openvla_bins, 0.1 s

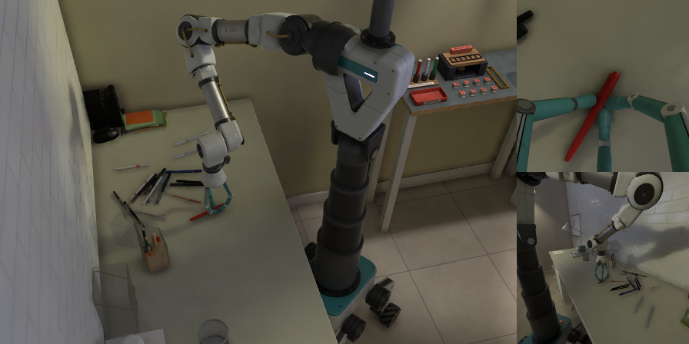R -144 126 2014, 0 69 72, 49 63 -60, 8, tips 0 -16 199, 8 5 198, -4 5 199. Base. Camera 1554, 0 -69 -72

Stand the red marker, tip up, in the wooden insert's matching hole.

128 128 128 128 128 128 0 128 128 128 128 128 128 128 128 128 128 128 128
